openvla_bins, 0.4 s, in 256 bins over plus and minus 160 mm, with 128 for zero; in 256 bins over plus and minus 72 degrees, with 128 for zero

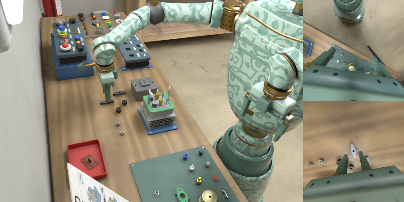R -184 -31 1076, -6 75 66, -33 -64 70, 33. L 323 70 787, -7 76 65, 59 56 -58, 110. Base. Camera 740, 6 -76 -65

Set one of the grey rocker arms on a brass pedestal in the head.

127 136 134 128 128 128 67 128 128 128 128 128 128 255 128 128 128
